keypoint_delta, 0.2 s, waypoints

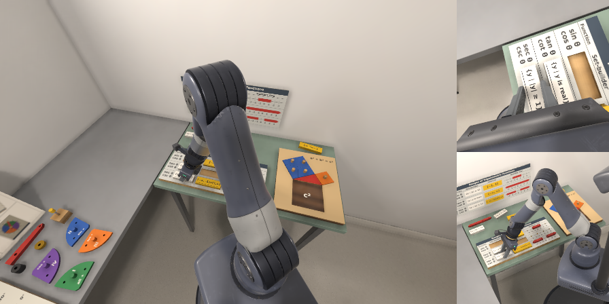R -197 679 444, -43 90 10, 25 2 97, 33. Base. Camera 719, 0 76 65, 100 0 0

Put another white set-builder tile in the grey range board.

R500504498509501534492499471
